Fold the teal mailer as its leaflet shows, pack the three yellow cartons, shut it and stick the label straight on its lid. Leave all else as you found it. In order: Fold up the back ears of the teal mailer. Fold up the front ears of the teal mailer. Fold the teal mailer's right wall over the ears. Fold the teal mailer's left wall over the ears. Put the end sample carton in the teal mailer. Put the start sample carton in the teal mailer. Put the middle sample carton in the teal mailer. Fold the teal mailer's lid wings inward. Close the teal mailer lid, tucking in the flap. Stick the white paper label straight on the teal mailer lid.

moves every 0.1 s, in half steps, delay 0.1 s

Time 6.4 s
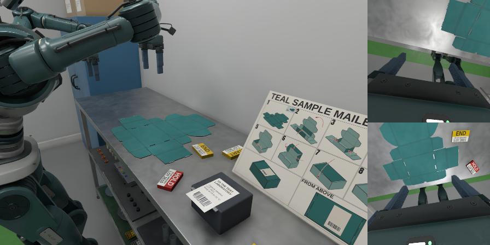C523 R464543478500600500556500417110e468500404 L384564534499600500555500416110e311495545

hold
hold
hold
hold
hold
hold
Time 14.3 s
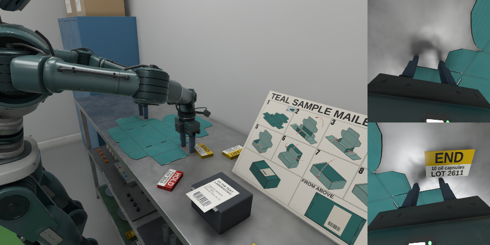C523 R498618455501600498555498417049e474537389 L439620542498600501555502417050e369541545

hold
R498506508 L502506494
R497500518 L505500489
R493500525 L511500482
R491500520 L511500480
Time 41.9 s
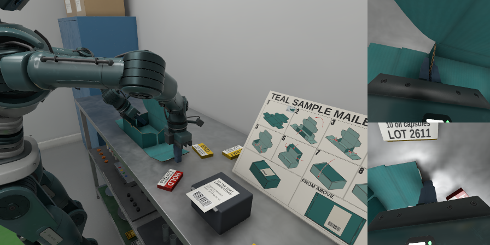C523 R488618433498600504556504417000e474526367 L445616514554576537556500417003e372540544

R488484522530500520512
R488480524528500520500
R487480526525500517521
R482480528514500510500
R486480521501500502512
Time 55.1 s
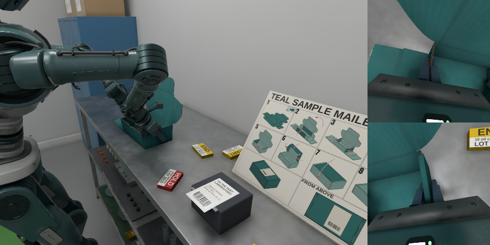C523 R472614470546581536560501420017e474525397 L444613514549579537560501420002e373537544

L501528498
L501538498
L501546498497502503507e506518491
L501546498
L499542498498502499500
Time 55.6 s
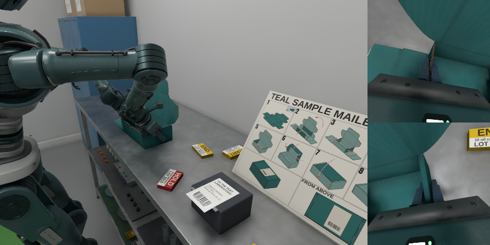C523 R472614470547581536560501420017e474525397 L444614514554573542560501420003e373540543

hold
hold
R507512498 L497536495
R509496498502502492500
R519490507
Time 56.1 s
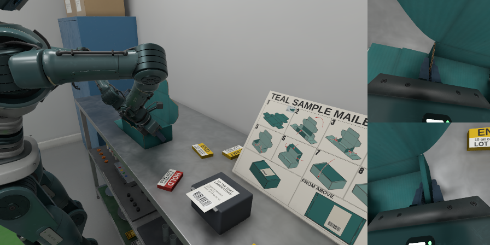C523 R472614470546581536560501420018e474525397 L444615514553574540560500420003e373540543

R529490516
R527494515502502494483
hold
hold
hold
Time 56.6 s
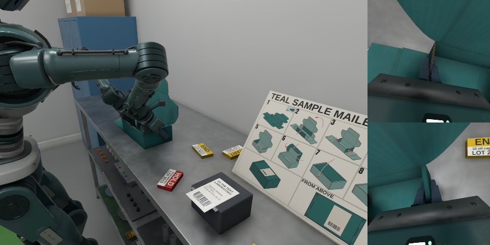C523 R476612472549579536559500419010e474524397 L444615514553575540560500420003e373540543

hold
hold
R502518501502498501508
R502532499
R501542498502500501500
R501546496501498502508
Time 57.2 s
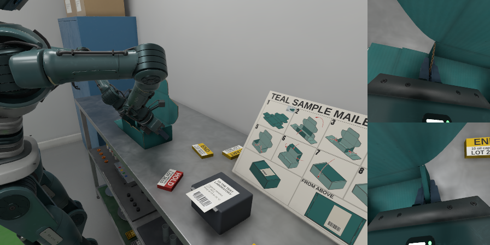C523 R476613472551579536559499419010e474525398 L444615514553575540560500420003e373540543

hold
hold
R502538499
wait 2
R502540499503498497510
R502540499503498497508
hold
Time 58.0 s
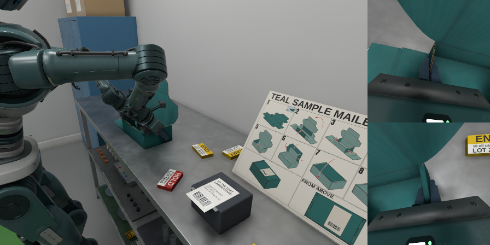C523 R476614472549580535559500419010e474526398 L444615514553575540560500420003e373540543

hold
hold
hold
hold
R505534495 L495534497503500497511
R507530496 L495526497503500497525
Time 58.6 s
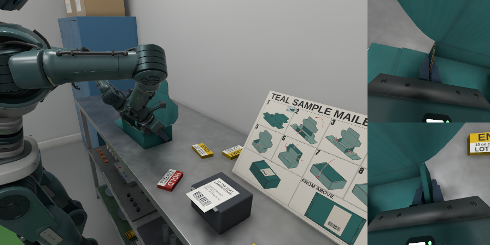C523 R475614472547581536559501420018e474526397 L444615514553575540560500420003e373540543

L495492497
R508530494 L498444501e493468511
L503412503504500493500e490450514
L498412506501500498497e484450514
L478448521495500511500e468454520
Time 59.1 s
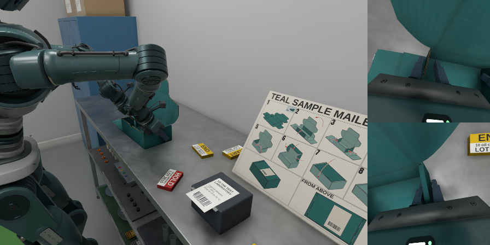C523 R475614472547580536560501420018e474526397 L443605513554574540560500420028e372534545

L459484537486500521500
L450502543483500526497
L449506545480500528500
L451508543480500528497
L451512543480500528500
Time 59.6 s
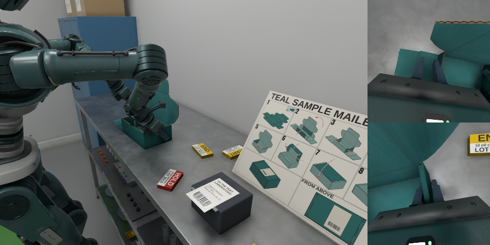C523 R475614472547580536560501420018e474526397 L432598522539587530559501420022e358525552

L451518543480500528497
L453520546482500530500e463492507
L453522544482500530497e474494504
L456526542482500528500e476500504
L459534539483500526497e485508502
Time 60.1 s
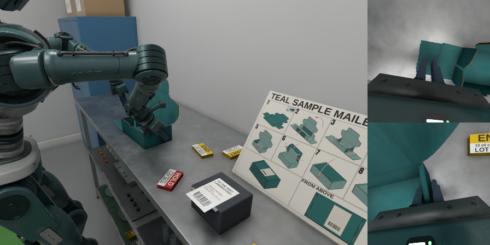C523 R475614472547580536560501420018e474526397 L418602534515598513559502419013e346522554

L467544533486500523500e500514500
L480562520490500514497e509522498
L494572509497500505500
L499562502499500502497
L502542501
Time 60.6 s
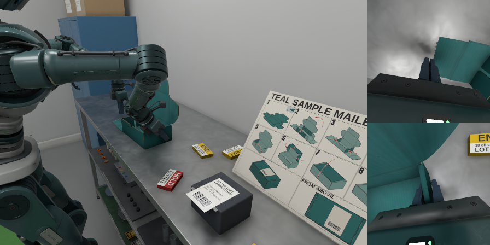C523 R475614472547580536560501420018e474525397 L410615540499600502559502419003e346527554

L504522501
hold
hold
L505502495502496501500
L509500490502494501500
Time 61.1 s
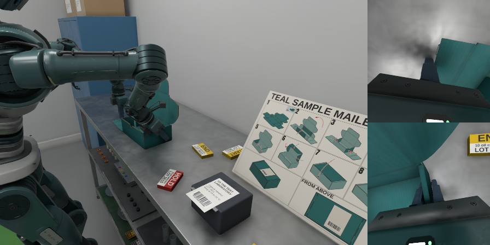C523 R475614472548580536560501420018e474526397 L410620540499600502559502419000e347529554

L514500485
L515500483
L515500483
L515498483
L514490485
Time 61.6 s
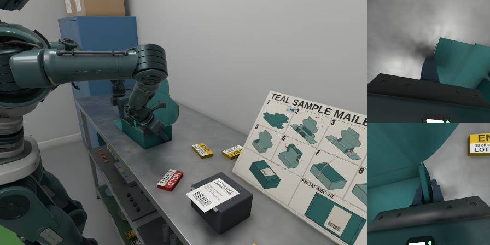C523 R475614472547580536560501420018e474525397 L411620539497600504561505421000e349530554

L514478485
L514472485
L515472483
L517474482
L518474478
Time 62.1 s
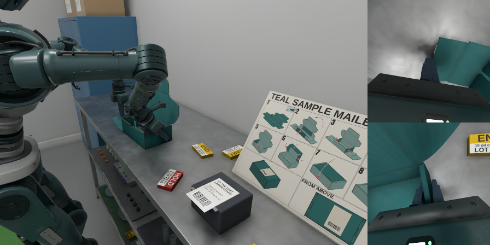C523 R475614472547580536560501420018e474525397 L411615538497600504561505421000e348527554

L521474476
L521478475e513488499
L524484473e513488497
L518490480e509494498
L496502509e482502504
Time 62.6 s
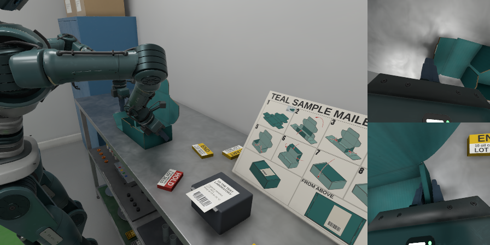C523 R475614472547580536560501420018e474525397 L414607534497600504561505421000e350524554

L473522539e459506506
R505530495 L470554542e465518505
L483576526498500499500e494528500
L500558506496500499500e502526499
L511524490493500496500e502516499
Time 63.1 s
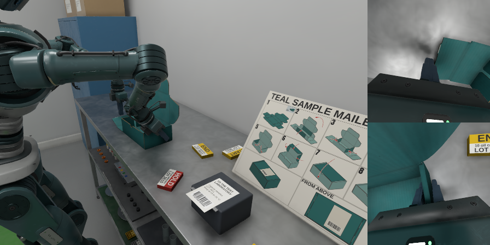C523 R475614472547580536560501420018e474525397 L410617540498600502561503421000e346527554

L514502485485500488500e483508502
L514496485476500481500e468504504
L514490485473500478500e460506504
L517484482471500478512
L520480480473500478500
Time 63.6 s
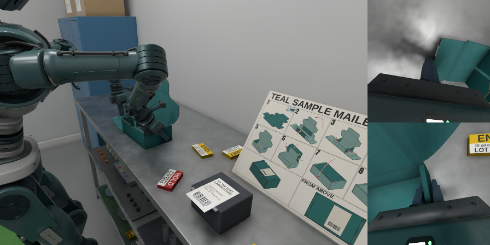C523 R475614472547580536560501420018e474525397 L412618537511598486560482422000e340530555

L520480478478502482520
L522482473486502490500
L516478479496500499512
L513476483508500508500
L512478485517500515512
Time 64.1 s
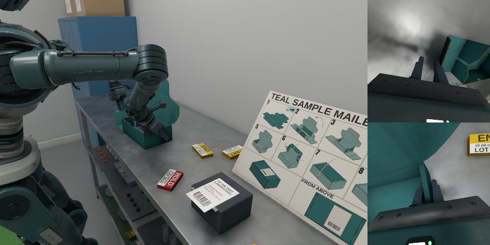C523 R475614472547580536560501420018e474526397 L415612533523593471556463426030e335531555

L510476486522500518500
L509472490526500519512
Re499524504 L507468487525500521500e555466494
L508466486525500521511
L510466484523500516500
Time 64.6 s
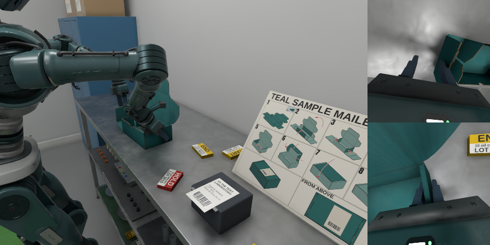C523 R475614472547580536560501420018e474525397 L417604529508599490561487421052e345524554

L514470479515500512509
L518474472
L524478465
L530486458
L537494454499500502500
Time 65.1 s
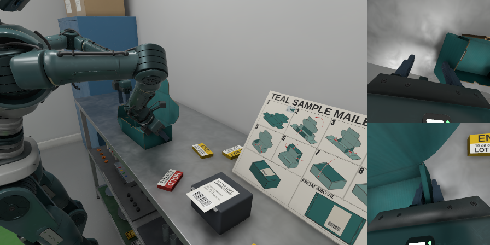C523 R475614472547580536560501420018e474525397 L421595523499600502561502421070e357519552

L540506450
L542518449e560504474
L542528449e561510471
L539538452502500499494e555518471
L533544469504500491500e537520479
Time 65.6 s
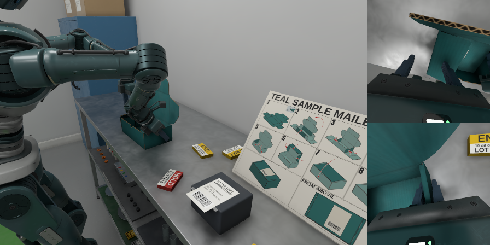C523 R475614472547580536560501420018e474525398 L432597509499600502561502421070e372519546

L529542485509502480484
L523538500515502473500
L518532509519500474486
L515530512519500474500
L513528514520500472486
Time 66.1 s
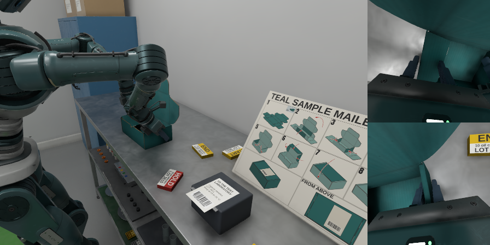C523 R475614472547580536560501420018e474525397 L438607505517598513561500421044e377523543

L511524520522498473500
L513520520520500472490
L513520520519500476489
L515520522516500479490e503518497
L515520522513500483490
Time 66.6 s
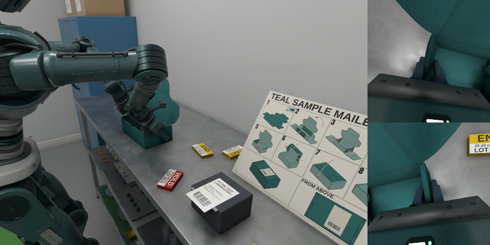C523 R475614472548580536560501420018e474526397 L440612509540586531561500421021e376528543

L517518523512498487491
L512516518508498492500
L510516515505498497496
hold
hold
